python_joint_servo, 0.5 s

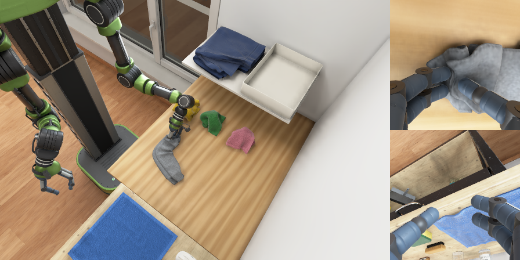R joints 13 -13 144 -43 -107 -95, 376 -362 231, 41 -11 -91, 33 94 4, 37, tips 0 -27 146, 12 27 146, -12 27 146. L joints 13 1 94 50 -99 88, 469 201 21, 2 -16 -99, 7 -98 17, 9, tips 0 12 142, 12 -14 144, -12 -14 144. Torso joints 672. Base. Camera 953 -297 1241, -30 43 -85, 77 64 5
right.servo_j([0.219, -0.234, 2.520, -0.747, -1.864, -1.664])
right.gripper.move(0.037)
right.move_thumb(0.000, -0.027, 0.146)
right.move_index(0.012, 0.027, 0.146)
right.move_middle(-0.012, 0.027, 0.146)
left.servo_j([0.226, 0.018, 1.632, 0.867, -1.733, 1.529])
left.gripper.move(0.009)
left.move_thumb(0.000, 0.012, 0.142)
left.move_index(0.012, -0.014, 0.144)
left.move_middle(-0.012, -0.014, 0.144)
torso.move(0.672)
base.move(0.000, 0.000, 0.000)

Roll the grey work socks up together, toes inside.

right.move_thumb(0.000, -0.028, 0.145)
left.servo_j([0.229, 0.025, 1.618, 0.881, -1.735, 1.528])
left.gripper.move(0.030)
left.move_thumb(0.000, 0.026, 0.147)
left.move_index(0.012, -0.021, 0.146)
left.move_middle(-0.012, -0.020, 0.146)
